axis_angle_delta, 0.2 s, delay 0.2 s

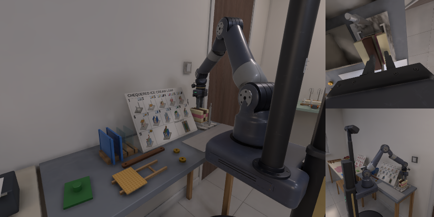R 509 -200 129, 0 0 -100, 10 -99 0, 28. Base. Camera -186 622 385, 78 -57 -25, -59 -81 0

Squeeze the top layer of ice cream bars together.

position: -0.1 1.2 -0.1; rotation: -0.74 0.67 -0.09 0.1; gripper: 8.0
base: 0.0 0.0 0.0
